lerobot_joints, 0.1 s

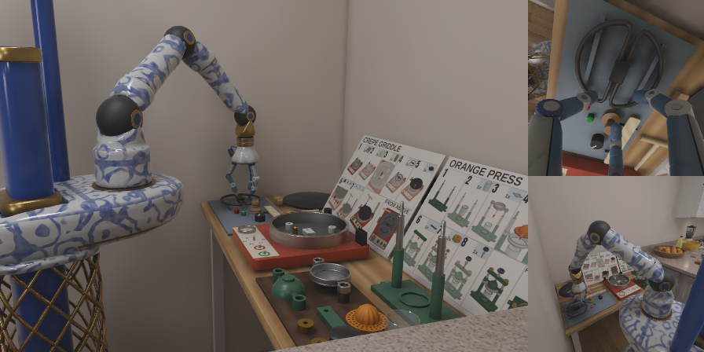R joints -31 48 -22 97 25 40 26, 532 119 79, -1 -1 -100, 86 -50 0, 57, tips 0 -37 147, 31 18 147, -32 19 147. Torso joints 577. Base. Camera -349 -1110 462, 60 77 -22, 79 -62 0
{"j1.pos": -30.8, "j2.pos": 47.9, "j3.pos": -22.4, "j4.pos": 97.4, "j5.pos": 24.9, "j6.pos": 40.4, "j7.pos": 25.9, "grip.pos": 40, "thumb_x.pos": 0.0, "thumb_y.pos": -36.7, "thumb_z.pos": 146.7, "index_x.pos": 31.5, "index_y.pos": 18.2, "index_z.pos": 146.9, "middle_x.pos": -31.7, "middle_y.pos": 18.5, "middle_z.pos": 146.7, "t1.pos": 576.6, "forward.pos": 0.0, "left.pos": 0.0, "turn_left.pos": 0.0}

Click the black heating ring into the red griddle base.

{"j1.pos": -32.8, "j2.pos": 51.5, "j3.pos": -21.6, "j4.pos": 93.3, "j5.pos": 25.8, "j6.pos": 40.4, "j7.pos": 29.7, "grip.pos": 40, "thumb_x.pos": 0.0, "thumb_y.pos": -36.7, "thumb_z.pos": 146.6, "index_x.pos": 31.8, "index_y.pos": 18.3, "index_z.pos": 147.0, "middle_x.pos": -31.6, "middle_y.pos": 18.5, "middle_z.pos": 146.6, "t1.pos": 576.6, "forward.pos": 0.0, "left.pos": 0.0, "turn_left.pos": 0.0}
